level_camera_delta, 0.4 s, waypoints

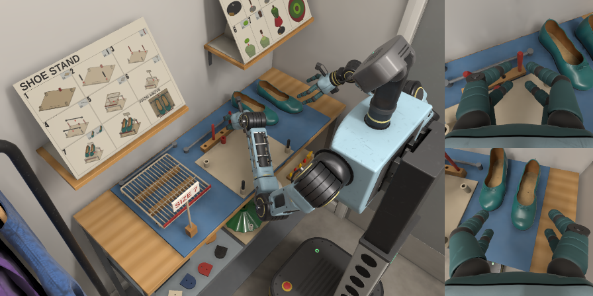R 327 1110 1279, -62 71 33, 47 0 88, 93, tips 19 -55 131, 19 54 131, -19 54 131, -19 -54 131. L 20 1134 1144, -31 65 70, 92 1 39, 21, tips 19 19 131, 19 -18 131, -19 -18 131, -19 18 131. Base. Camera 1253, -2 75 66, 100 2 0

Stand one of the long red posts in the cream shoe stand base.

R500500500500500500501t500500500i500500500m500500500r500500500 L488525531500500499501t500500500i500500500m500500500r500501500
